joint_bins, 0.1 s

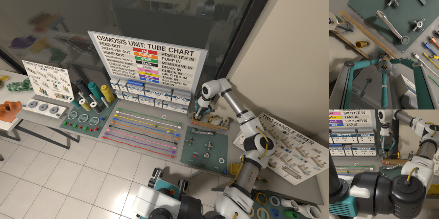R joints 96 22 -85 68 -91 95 119, 637 -45 103, 0 0 -100, -28 96 0, 41, tips 0 -25 199, 22 14 199, -25 15 199. Torso joints 307. Base. Camera 103 19 971, 47 19 -86, 36 -93 0

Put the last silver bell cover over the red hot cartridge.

127 128 128 128 128 127 128 38 128 128 128 128 128 128 128 128 128 128 128 128 128
